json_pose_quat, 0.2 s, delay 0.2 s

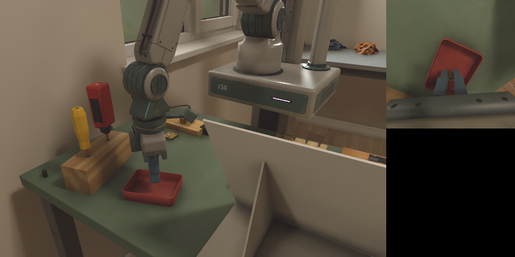R 560 -4 48, 0 0 -100, 60 80 -1, 11. Base. Camera 919 386 426, -71 -55 -45, -61 79 -1
{"arm": {"position": [0.560, -0.004, 0.048], "rotation": [0.002, -0.316, -0.949, 0.002], "gripper": 0.011}, "base": [0.000, 0.000, 0.000]}

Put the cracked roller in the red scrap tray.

{"arm": {"position": [0.560, -0.003, 0.025], "rotation": [0.001, -0.315, -0.949, 0.002], "gripper": 0.007}}
